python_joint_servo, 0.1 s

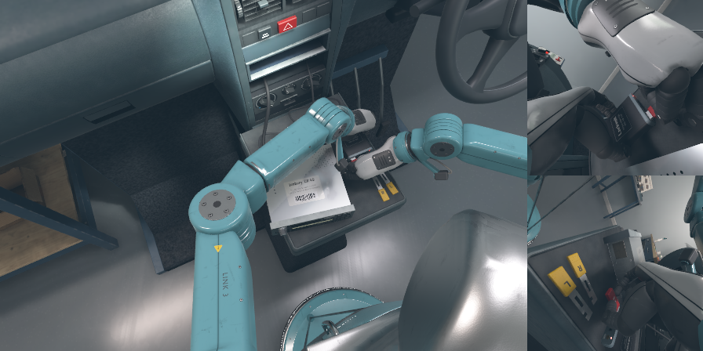R joints 40 50 -53 115 67 -48 -58, 453 -134 8, 45 8 -89, -11 99 3, 5, tips 19 32 106, 19 60 108, 6 45 63. L joints 80 -5 -92 60 74 -42 -20, 532 -152 17, 21 3 -98, -13 99 0, 61, tips 9 -8 124, 20 -83 125, 4 -85 125. Torso joints 270. Base. Camera 189 139 804, 37 -6 -93, -34 -94 -7
right.servo_j([0.695, 0.868, -0.916, 2.004, 1.177, -0.842, -1.019])
right.gripper.move(0.005)
right.move_thumb(0.019, 0.032, 0.106)
right.move_index(0.019, 0.060, 0.108)
right.move_middle(0.006, 0.045, 0.063)
left.servo_j([1.398, -0.083, -1.607, 1.047, 1.292, -0.728, -0.353])
left.gripper.move(0.061)
left.move_thumb(0.009, -0.008, 0.124)
left.move_index(0.020, -0.083, 0.125)
left.move_middle(0.004, -0.085, 0.125)
torso.move(0.270)
base.move(0.000, 0.000, 0.000)

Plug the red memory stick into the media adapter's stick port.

right.servo_j([0.697, 0.860, -0.914, 1.996, 1.159, -0.832, -1.018])
right.gripper.move(0.000)
right.move_thumb(0.018, 0.039, 0.103)
right.move_index(0.020, 0.051, 0.103)
right.move_middle(0.006, 0.045, 0.064)
left.servo_j([1.401, -0.080, -1.620, 1.076, 1.250, -0.727, -0.277])
left.gripper.move(0.046)
left.move_thumb(0.019, -0.027, 0.123)
left.move_index(0.020, -0.072, 0.124)
left.move_middle(0.004, -0.076, 0.124)
